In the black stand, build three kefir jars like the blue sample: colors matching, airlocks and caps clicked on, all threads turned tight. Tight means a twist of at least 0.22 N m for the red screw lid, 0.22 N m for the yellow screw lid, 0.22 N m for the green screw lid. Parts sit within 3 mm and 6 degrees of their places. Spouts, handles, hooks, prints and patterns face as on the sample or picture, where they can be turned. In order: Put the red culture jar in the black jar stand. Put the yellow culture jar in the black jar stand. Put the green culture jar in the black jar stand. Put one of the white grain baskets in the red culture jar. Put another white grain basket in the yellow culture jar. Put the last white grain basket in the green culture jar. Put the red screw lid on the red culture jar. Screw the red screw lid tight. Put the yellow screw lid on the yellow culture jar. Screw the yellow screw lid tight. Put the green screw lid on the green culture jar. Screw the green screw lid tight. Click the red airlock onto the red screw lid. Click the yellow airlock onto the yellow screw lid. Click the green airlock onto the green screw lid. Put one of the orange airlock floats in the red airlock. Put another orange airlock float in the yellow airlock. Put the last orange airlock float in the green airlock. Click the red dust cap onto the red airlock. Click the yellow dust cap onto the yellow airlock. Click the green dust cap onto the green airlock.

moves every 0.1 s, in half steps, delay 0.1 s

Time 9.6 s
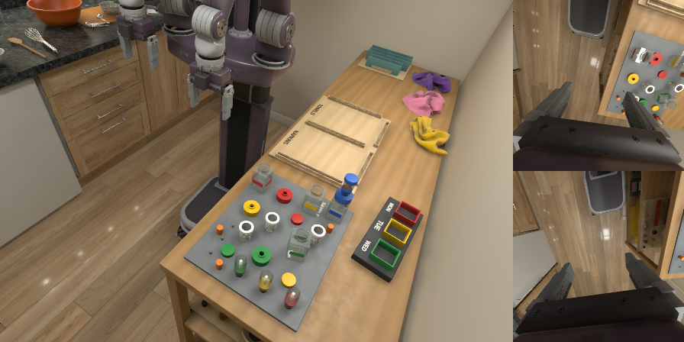C543 R422609483500600500588500452094e435503530 L480617437500600500588500452094e505508475

B507523482
B509527479
B506520485
hold
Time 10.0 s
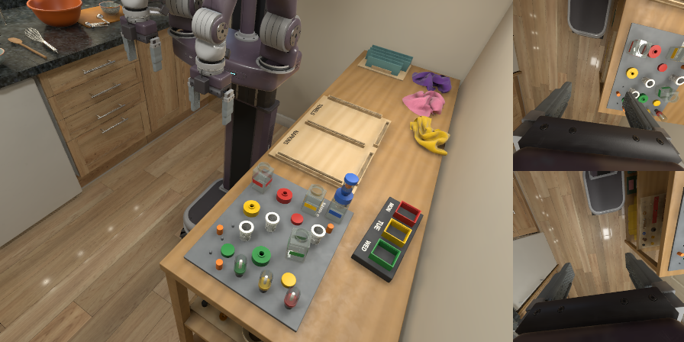C543 R427609479500600500585500448094e440503526 L482618430500600500585500448094e508508468

hold
hold
hold
hold
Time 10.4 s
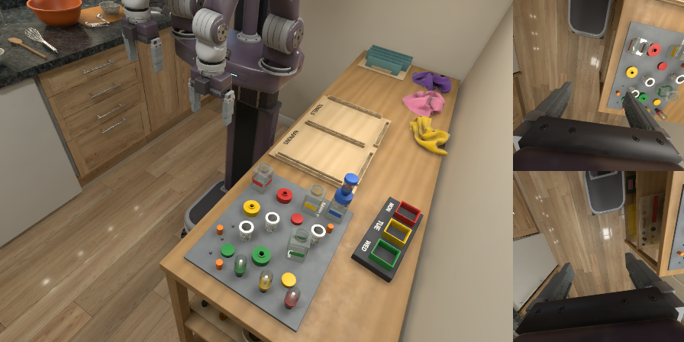C543 R426609480500600499585499448094e442503526 L481617431500600500585499447094e508508467

hold
hold
hold
hold
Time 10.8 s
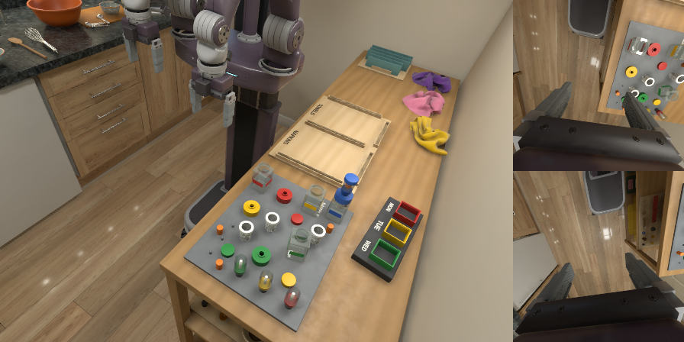C543 R427609478500600500585500448094e442503525 L482618429500600500585500448094e508508467

hold
L508500504498500500480
L524506503
L548528504496502502500
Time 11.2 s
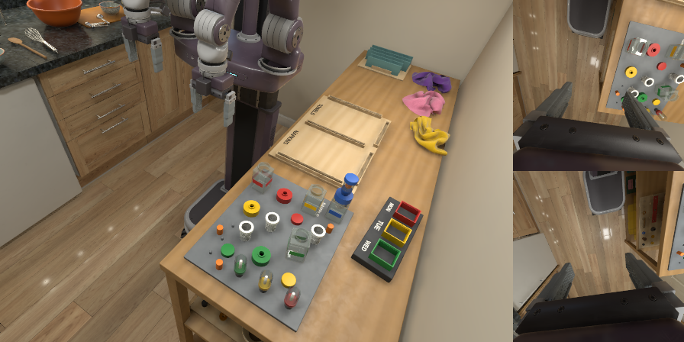C543 R426609479500600500585500448094e442503525 L483618430500600500585500448077e509508467

L570550507494504504500
L587570510492504504500
L595580511492504504500
L583574510492504504500
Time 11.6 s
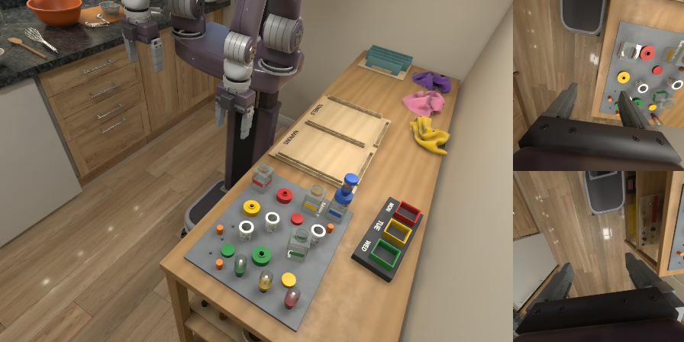C543 R427609479500600500585500448094e442503525 L499630431497600496584500445074e513510463

L570564509492504504500
L567560509492504502500
L567566511492504502500
Re500498500 L565570511492504502500e546578536
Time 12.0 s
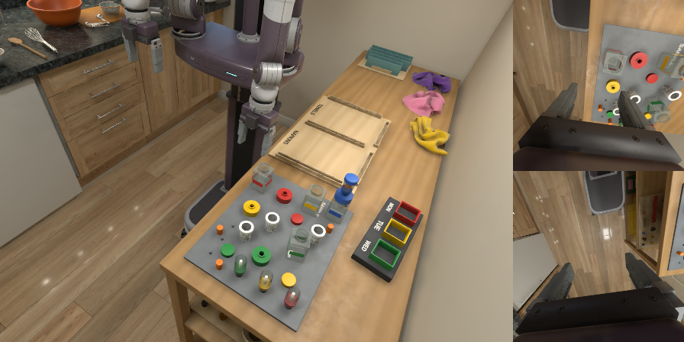C543 R427609478500600500585500448094e442503525 L514645432493599491582501443074e521520458

Re500496498 L549558510492502502500e533564526
L528542505
L512524501498500500500
L502510500
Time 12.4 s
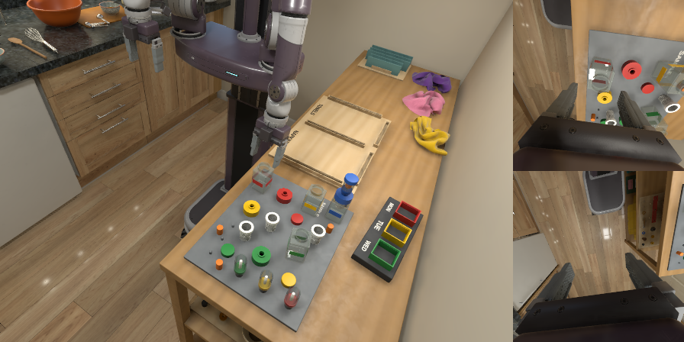C543 R427609479500600500585500448094e442502525 L523657434491599488581500442074e528534464

L500504502
hold
hold
hold
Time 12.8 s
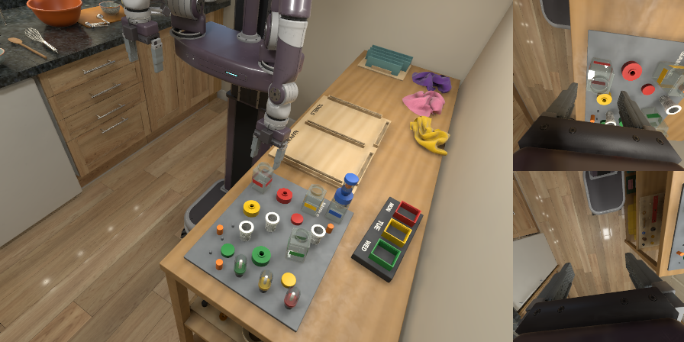C543 R427609479500600500585500448094e442502525 L523658434491599487581500442074e528536464

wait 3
L500498502
hold
hold
L500510502e500506490
Re500500498 L498524500e499522488
Re500498500 L498536500500498500500e500536494
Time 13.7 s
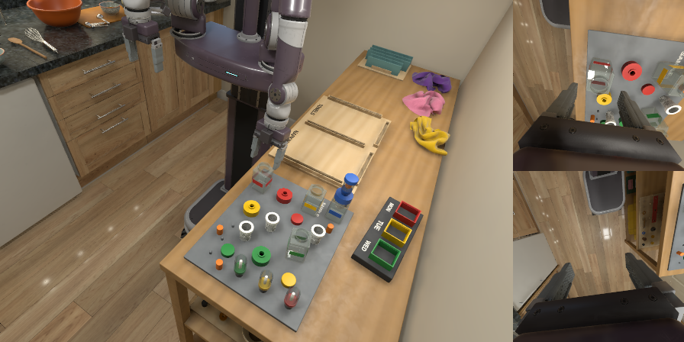C543 R427609479500600500585500448094e442502525 L523659434491599487581500442074e528536464

Re500498500 L500542500e500542494
L500540502498498500500e499536488
Re500502502 L500534500e499530484
L500522500e499518486
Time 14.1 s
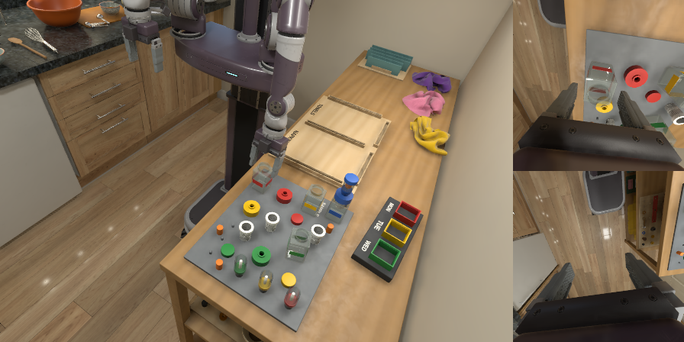C543 R427609479500600500585500448094e442502525 L523668433491599487582500443074e528544461

L500508500
L500502502
hold
hold
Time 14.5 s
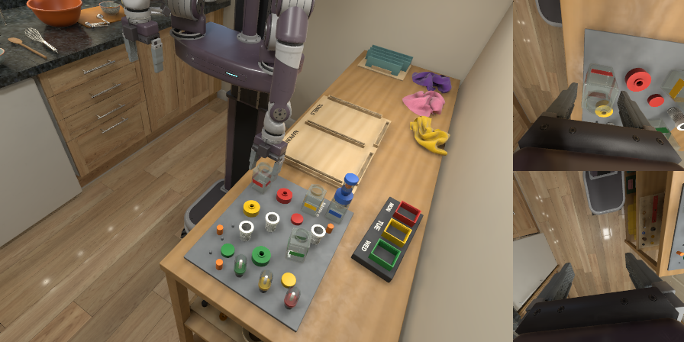C543 R427609479500600500585500448094e442502525 L523671433491599487582500443074e528547459

hold
L500498502500500500474
hold
hold
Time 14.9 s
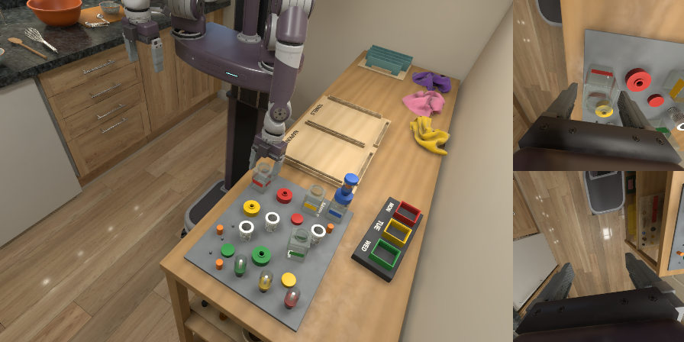C543 R427609479500600500585500448094e442502525 L523671434491599487582500443070e528547459

hold
L500490500
L500476500498500500494
L500450502500498500500
